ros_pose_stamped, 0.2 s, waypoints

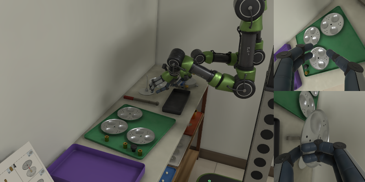R 483 -13 186, 82 38 -43, 39 17 90, 0, tips 0 -27 146, 12 -22 115, -12 -23 113. L 470 243 243, 63 9 -77, -49 -72 -49, 29, tips 0 24 146, 12 -22 147, -12 -22 147. Base. Camera 6 1625 964, 34 -83 -45, -92 -39 2
right_pose: {position: {x: 0.4830, y: -0.0129, z: 0.1861}, orientation: {x: 0.458, y: 0.709, z: 0.451, w: 0.289}}
right_gripper: {position: 0.0000}
right_thumb: {thumb_x: 0.0000, thumb_y: -0.0274, thumb_z: 0.1465}
right_index: {index_x: 0.0115, index_y: -0.0217, index_z: 0.1146}
right_middle: {middle_x: -0.0115, middle_y: -0.0230, middle_z: 0.1133}
left_pose: {position: {x: 0.4697, y: 0.2425, z: 0.2427}, orientation: {x: -0.879, y: 0.334, z: -0.298, w: 0.166}}
left_gripper: {position: 0.0290}
left_thumb: {thumb_x: 0.0000, thumb_y: 0.0242, thumb_z: 0.1459}
left_index: {index_x: 0.0115, index_y: -0.0219, index_z: 0.1469}
left_middle: {middle_x: -0.0115, middle_y: -0.0219, middle_z: 0.1469}
base: {forward: 0.0000, left: 0.0000, turn_left: 0.000}

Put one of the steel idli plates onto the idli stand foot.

right_pose: {position: {x: 0.5044, y: -0.1168, z: 0.2365}, orientation: {x: 0.453, y: 0.712, z: 0.454, w: 0.288}}
right_thumb: {thumb_x: 0.0000, thumb_y: -0.0208, thumb_z: 0.1457}
right_index: {index_x: 0.0115, index_y: -0.0238, index_z: 0.1128}
right_middle: {middle_x: -0.0115, middle_y: -0.0267, middle_z: 0.1104}
left_pose: {position: {x: 0.4702, y: 0.2427, z: 0.2424}, orientation: {x: -0.878, y: 0.337, z: -0.298, w: 0.165}}
left_gripper: {position: 0.0297}
left_thumb: {thumb_x: 0.0000, thumb_y: 0.0239, thumb_z: 0.1458}
left_index: {index_x: 0.0115, index_y: -0.0223, index_z: 0.1470}
left_middle: {middle_x: -0.0115, middle_y: -0.0223, middle_z: 0.1470}
base: {forward: -0.0001, left: 0.0002, turn_left: 0.000}
